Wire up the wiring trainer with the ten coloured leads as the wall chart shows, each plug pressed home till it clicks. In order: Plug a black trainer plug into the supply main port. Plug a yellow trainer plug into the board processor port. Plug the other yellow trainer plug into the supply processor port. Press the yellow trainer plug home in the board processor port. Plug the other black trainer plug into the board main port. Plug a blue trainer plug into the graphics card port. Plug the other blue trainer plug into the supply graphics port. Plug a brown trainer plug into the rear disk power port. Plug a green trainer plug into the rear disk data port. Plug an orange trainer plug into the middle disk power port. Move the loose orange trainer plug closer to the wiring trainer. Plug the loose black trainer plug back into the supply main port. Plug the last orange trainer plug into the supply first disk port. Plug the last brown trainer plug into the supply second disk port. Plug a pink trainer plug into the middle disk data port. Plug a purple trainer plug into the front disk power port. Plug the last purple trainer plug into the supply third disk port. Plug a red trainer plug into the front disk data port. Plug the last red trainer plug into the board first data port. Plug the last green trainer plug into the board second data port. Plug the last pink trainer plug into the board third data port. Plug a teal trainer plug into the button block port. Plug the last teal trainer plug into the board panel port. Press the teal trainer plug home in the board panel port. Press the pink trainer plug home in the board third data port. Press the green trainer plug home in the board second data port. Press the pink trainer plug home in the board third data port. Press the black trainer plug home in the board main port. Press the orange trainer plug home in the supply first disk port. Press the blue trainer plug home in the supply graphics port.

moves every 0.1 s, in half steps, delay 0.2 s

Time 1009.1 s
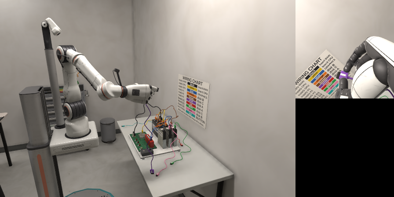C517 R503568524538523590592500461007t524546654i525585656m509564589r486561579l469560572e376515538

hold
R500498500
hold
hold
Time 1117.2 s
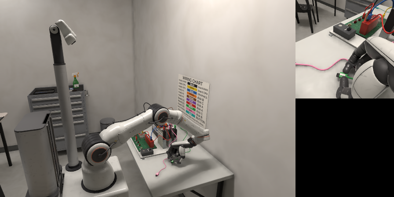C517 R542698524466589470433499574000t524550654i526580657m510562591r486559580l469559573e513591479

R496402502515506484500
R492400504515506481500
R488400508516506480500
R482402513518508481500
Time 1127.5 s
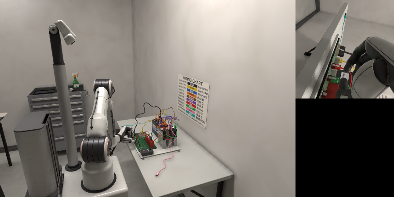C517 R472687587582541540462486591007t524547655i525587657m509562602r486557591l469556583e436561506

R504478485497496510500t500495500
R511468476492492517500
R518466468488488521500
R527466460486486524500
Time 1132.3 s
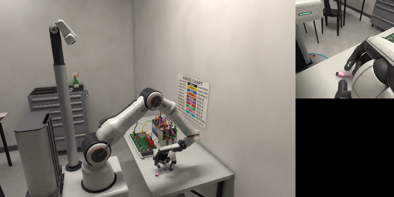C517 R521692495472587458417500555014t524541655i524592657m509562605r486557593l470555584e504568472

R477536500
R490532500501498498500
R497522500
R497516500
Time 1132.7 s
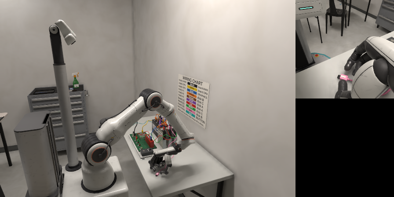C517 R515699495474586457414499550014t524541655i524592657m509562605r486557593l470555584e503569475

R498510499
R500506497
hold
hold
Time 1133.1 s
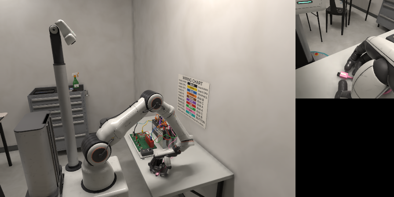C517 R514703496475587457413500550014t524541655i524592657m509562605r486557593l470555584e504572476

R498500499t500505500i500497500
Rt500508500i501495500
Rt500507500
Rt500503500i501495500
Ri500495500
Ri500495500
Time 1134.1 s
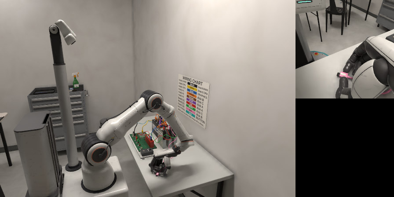C517 R514703496475587457413500550002t525549654i525583657m509562605r486557593l470555584e504572476

Rt501512494i502489493m500499495r500500496l501500496
Rt502514493i503487492
R498496499t501509496i502492496m500500495r500500496l501501496
R502484504501498498500t501505498i501494497m500500495r500500496l501501496
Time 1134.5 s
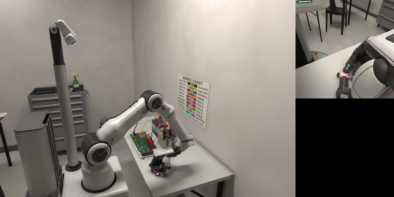C517 R514703496475587457413500550000t525550654i526581656m509562604r486557593l470555583e504572476

R504472514504496495500r500500496
R504456531511498493500m500500496r499501496l500501497
R504444544519500492500m500500496r499501496l500501497
R503436554529508492500t501507498m500500496r499501496l500501497
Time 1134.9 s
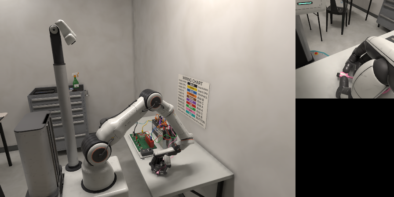C517 R515701497476587457413500549000t525551653i526581656m509561597r487557587l471556578e503569476

R501436560538514497500t501508497i501492496m500501496r500501497l500501497
R500440558543518501500t501510496i501490495r500502498
R498444557544520502500t501512495i502489494m500502498r500502498l500501498
R495450555544522502500t502514494i503487493l500501499
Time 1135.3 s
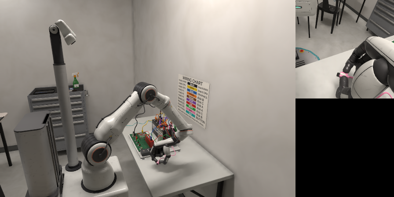C517 R516688510481595477415495552000t525551654i526581656m509562592r486558582l470558574e496559472

R494452556544524502500t502515493i503485492r499502499
R491456557544526502500m500501499r499502499
R486460556543526501500t502516493i503483492
R485464554541528500500
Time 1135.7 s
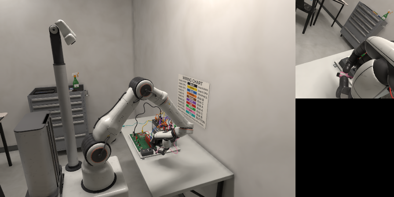C517 R515678523479598507422479559000t525551654i527581656m509563590r486559580l469559572e491552466

R482466555542530498500
R480468558541532497500
R476472560536532493500
R470476560534534489500
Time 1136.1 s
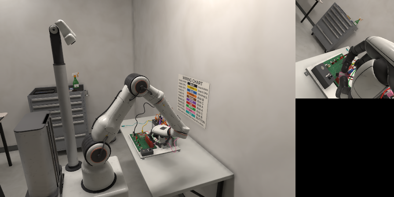C517 R512669537485590540434461564000t525551654i531580657m509564589r485561579l469559572e486547462

R466482559530534485500t502517491i497484490
R462490557524532483500
R459496554519530479500
R456502552511528476500
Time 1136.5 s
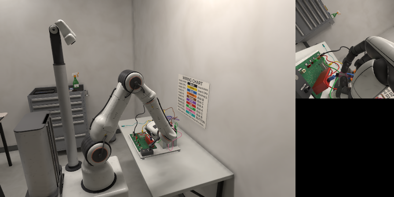C517 R507662554506576564448447567000t525551654i529580657m509564589r485561579l469559572e478542462

R454510548506526474500
R454516542501522473500
R453524537497520472500
R453530534491518470500
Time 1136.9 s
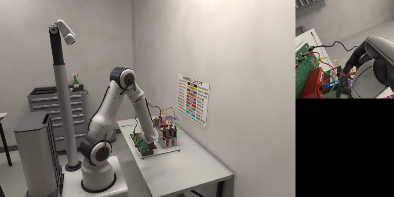C517 R500662566531568567454449573000t525551654i526580657m509564589r485561579l469559572e469540468

R454536530488516470500
R453542527485514470500
R454548522482512471500
R457558519478514473500
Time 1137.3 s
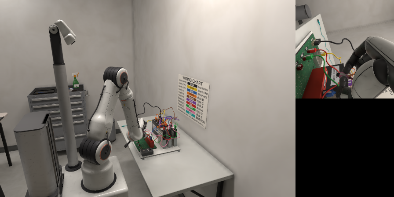C517 R491668574554562557455463582000t525551654i526580657m509564589r485561579l469559572e459541477

R464560517477514474500
R473556512479512478500
R484546508482512484500
R493534505487508490500
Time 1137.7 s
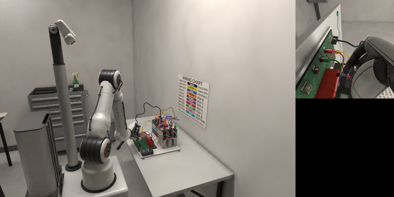C517 R484679578571556542459485590000t525551654i526580657m509564589r485561579l469559572e449546490

R499524504491506495500
R502514501
R502508501498502499500t502519491i504483490
Rt501515494i503486493r500501499
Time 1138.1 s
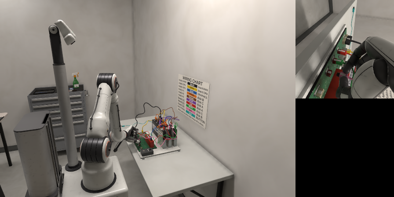C517 R482687579579553531465498594000t525551654i526580657m509564589r485561579l469559572e444551497

Rt500510496i499490495m500500499l500501499
Rt500508497i494492496
Rt501509496i499491495
Rm500500501l501499501
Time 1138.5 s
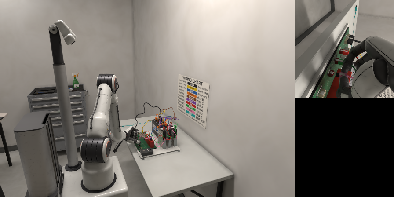C517 R483689579580553529466499594000t524551654i528580657m509564588r486561579l469560572e444552498

hold
R501498498
hold
R501498498
hold
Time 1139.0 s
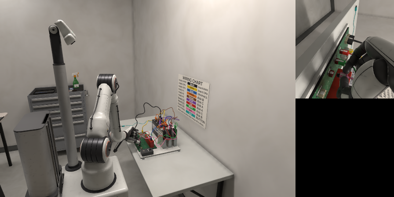C517 R483689579579553530466499594000t524551655i526581657m509564589r486562579l469559572e444552498

R501498498
hold
hold
R501500498503498500500
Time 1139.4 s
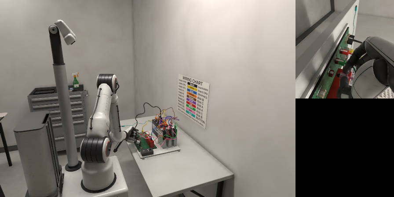C517 R483689579579553530466499594000t524551655i526581657m509564589r486562579l469559572e444552498

R502504497506496499500
R504506495508496499500
R502508497508494499500t502510496i502490495
R502508497507494498500t502512495i502488494
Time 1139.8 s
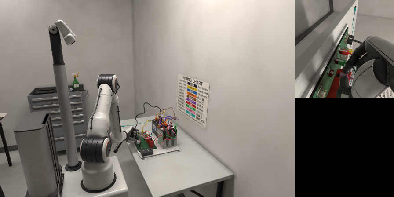C517 R483689580579553531465498594000t524551655i526581657m509564589r486562579l469559572e444553499

R501506496504496498500t502514494i503486493
R500504497t502510496i502490495
R500502500t502509496i502491495
R500504500
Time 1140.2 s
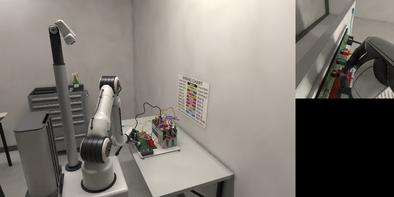C517 R483690579578550537461493592000t524551655i526581658m509564589r486562579l469559572e446556501

R501504498t501509496
R501506498t501511495i502489494
R502506497t502513494i502487493
R502506497t502515493i502486492
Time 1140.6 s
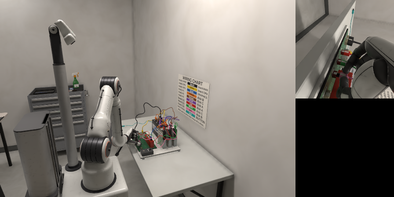C517 R483691580578550538461493592000t524551655i526581657m509564589r486562579l469559572e446557502

Rt503516493i503484491
Rt503518492i504482490
Rt503519491i504482489
R502502497
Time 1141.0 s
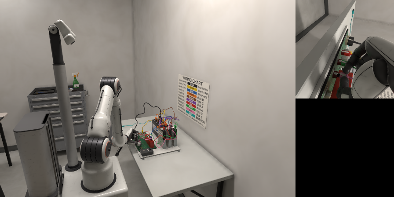C517 R483691580578550538460492592000t524551654i526581657m509564589r486562579l469559572e446557502

R502500497t504518491i496483490
R502498497
R504498495
Rt506518490
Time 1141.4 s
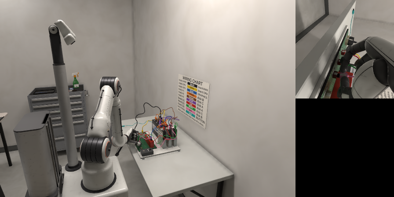C517 R483691580578550538461493592000t523552655i535579657m509564589r486562579l469559572e446557502

R504502498
R501504498t506517491
Rt507518491
R501506498t507519490i494483489
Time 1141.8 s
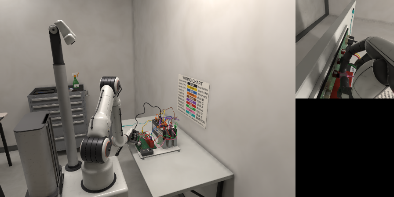C517 R483691580578550537461493592000t523552655i536578657m509564589r486562579l469559572e447557502

hold
Rt508519490
Ri502483490
Ri503484492
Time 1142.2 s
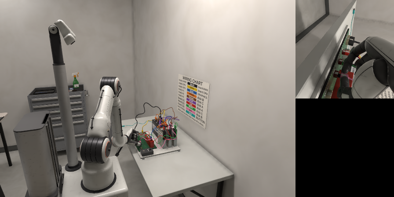C517 R483692579578550537461493592000t523552655i530580657m509564589r486562579l469559572e447557502

hold
hold
R502498501498500496500
R499498502496500492500
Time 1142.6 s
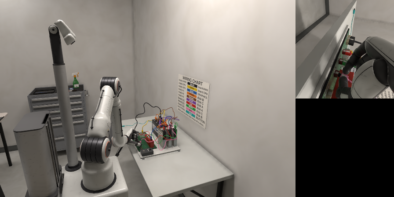C517 R483692579578550537461493592000t525550656i526579657m509564589r486562579l469559572e447557502

R499498502494500488500
R497500500491500485500
R496500502490500484500
R497500500491500485500
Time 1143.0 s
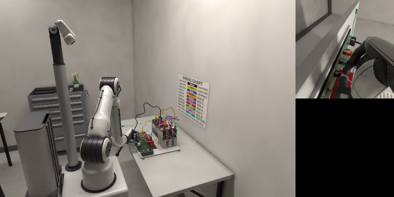C517 R483692579580548536460497592000t526550656i526579657m509564589r486562579l469559572e445558503

R499502502493500487500
R499502502493500489500
R500502500497500495500
R501504498
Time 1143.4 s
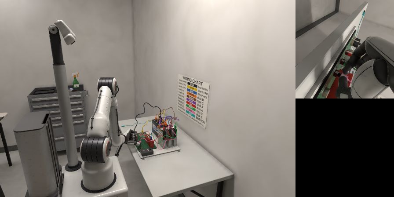C517 R483692580586540533461508592000t526550656i526579657m509564589r486562579l469559572e442559504

Rt504522488i503485492
R501502498500500500500
hold
hold
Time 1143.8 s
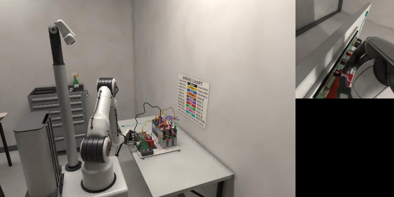C517 R483692580587538533461511591000t526550656i526579657m509564589r486562579l469559572e441559504

R501498498501500498500
R501496498502500497500
R498494499505502491500
R498496499510504485500t503520489i502487493
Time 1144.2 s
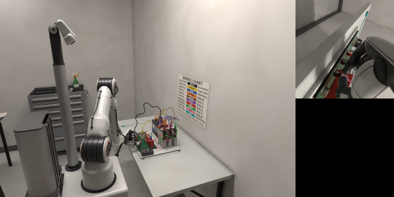C517 R483692580587538532461511591000t526550656i526579657m509564589r486562579l469559572e441559504

R497498498512504482500t503521488i503485492
R497500495511504480500
R497500495509504482500
R498502496510502485500
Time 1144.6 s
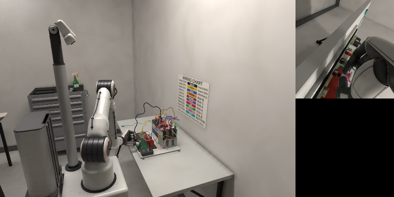C517 R483691580590528533464509593000t526550656i526579657m509564589r486562579l469559572e439564508

R498500499507502488500
hold
hold
R501500498501500498500t503518490i502489495
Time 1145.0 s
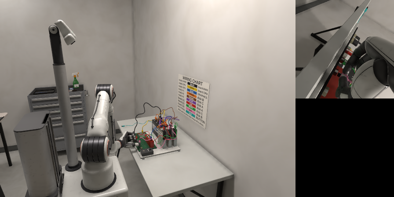C517 R482690579593517532466507594000t526550656i526579657m509564589r486562579l469559572e435570513

Rt502513492i501493497m500500499l500501499
Rt502512493i501494497
Ri501494497l501500500
hold
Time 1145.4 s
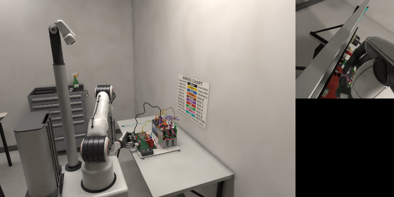C517 R482691579594515532467507594000t526550656i526579657m509564589r486562579l468560572e435572514

R500498497
R500498497502498504500
R500498497502496507500
R501500496
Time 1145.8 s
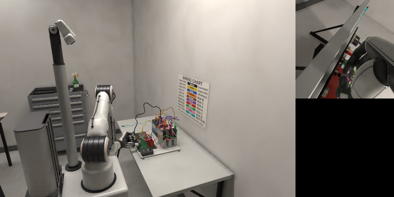C517 R482690579594515532467507594000t526551655i526580658m509564588r486562579l469560572e435571514

R501502496500500503500
hold
R501502498
Rt501511495m500500501
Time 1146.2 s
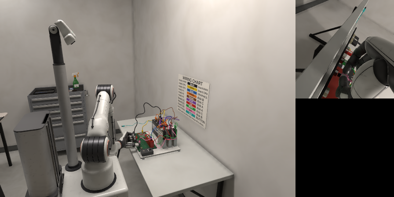C517 R482691579593518534465505594000t526551655i526580658m509564588r486562579l469560572e436571513

R498502499
R498502499
hold
Rt502511494i502491496
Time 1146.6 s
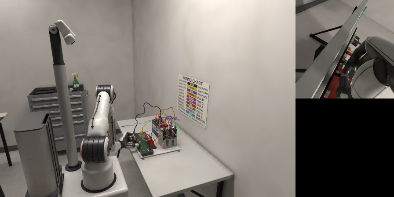C517 R482691579593518533465504594000t525551655i526581658m509564589r486562579l469560572e436571513

Rt502513493i502489495
Rt502514492i502488494
Rt502516491i502486492
Rt503519490i503483491
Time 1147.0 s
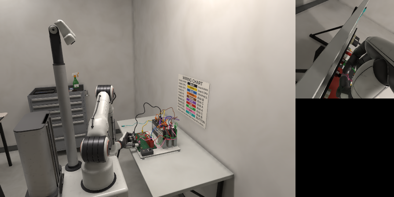C517 R482692579593518533465504594000t525552655i526581658m509564589r486562579l469560572e436571514

R501498498t503519489
R501494498
Rt503518490i503484491
R501494498502500501500t502513493i502488494m500500499
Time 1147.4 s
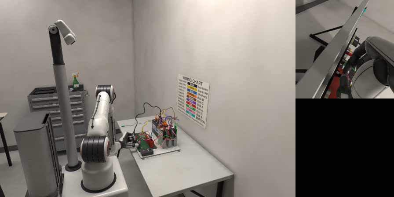C517 R482692579593518533465504594000t525552655i525581658m509564589r486562579l469560572e436571513

R500496497505498507500t502510495i502492496
R501498496510496510500
R501500496508496509500
Ri501491495m500500501
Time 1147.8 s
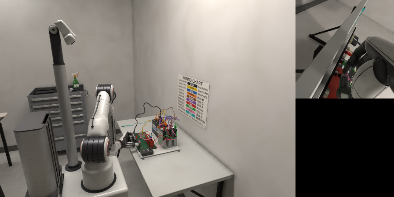C517 R482691579592519534465503594000t525552655i526581658m509564588r486562579l469560572e437570513

Ri501492496
hold
hold
hold
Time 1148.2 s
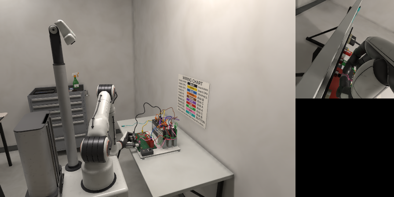C517 R482691579590522536463498593000t525552655i526581658m509564588r486562579l469560572e438570513

R500498500
hold
hold
R498500499
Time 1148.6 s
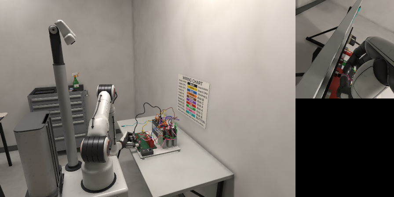C517 R482691579591522536463498593000t525552655i526581658m509564589r486562579l469560572e438570513

hold
R500502497
R501502498
hold
R501500498t502511494i502490495
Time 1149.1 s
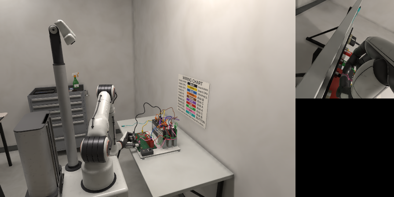C517 R482691579591522536463498593000t525552655i526581658m509564589r486562579l469560572e438571513

R501502498t502513493i502488494
Rt502515492i502486492
Rt503516491i503484491
Rt503518490i503483490
